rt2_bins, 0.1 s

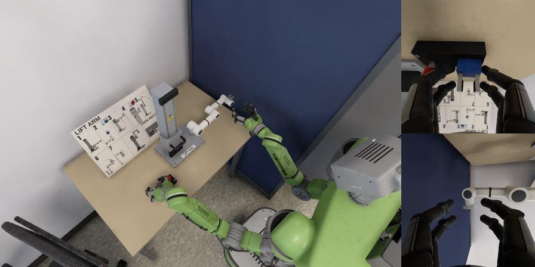R 612 -190 927, 98 -16 -11, 16 99 0, 48, tips 18 -32 146, 18 32 147, -18 32 146, -18 -32 146. L 585 375 804, 65 6 -76, -10 100 0, 47, tips 18 31 147, 18 -32 147, -18 -32 147, -18 32 147. Base. Camera 164 486 1860, 41 -37 -83, -65 -76 2

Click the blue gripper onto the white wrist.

0 128 128 128 128 128 128 158 128 128 128 128 128 128 128 128 128 128 128 128 129 128 127 128 128 128 204 128 128 128 128 129 128 128 129 128 128 127 128 128 128 128
